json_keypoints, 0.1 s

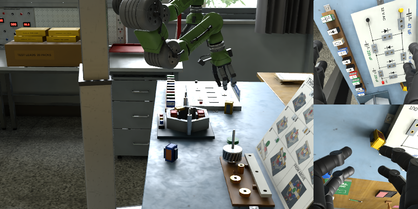R 410 24 145, 30 2 -95, -7 100 0, 41, tips 18 -28 146, 18 29 146, -18 28 146, -18 -28 146. L 390 442 241, 0 0 -100, 88 -48 0, 126, tips 18 74 147, 18 -74 147, -18 -74 147, -18 74 147. Base. Camera -126 -1399 574, 16 93 -33, 99 -17 0
{"right": {"points": [374.6, 21.8, 260.0, 412.5, -6.1, 145.5, 408.4, 54.8, 145.5], "thumb": [18.1, -28.4, 146.3], "index": [18.4, 28.7, 146.4], "middle": [-18.4, 28.2, 146.2], "ring": [-18.4, -27.8, 146.2]}, "left": {"points": [389.7, 441.6, 361.3, 453.7, 406.7, 241.2, 325.4, 476.6, 241.3], "thumb": [18.4, 74.0, 146.6], "index": [18.4, -74.1, 146.5], "middle": [-18.4, -74.1, 146.5], "ring": [-18.4, 74.1, 146.5]}, "base": [0.0, 0.0, 0.000]}

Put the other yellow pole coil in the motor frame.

{"right": {"points": [381.8, 10.6, 255.0, 429.0, 0.7, 140.9, 400.4, 54.8, 140.8], "thumb": [18.1, -28.2, 146.3], "index": [18.4, 28.4, 146.4], "middle": [-18.4, 28.3, 146.1], "ring": [-18.4, -28.1, 146.2]}, "left": {"points": [390.3, 441.9, 360.9, 454.2, 407.0, 240.8, 325.9, 476.8, 241.1]}, "base": [0.2, 0.1, 0.000]}
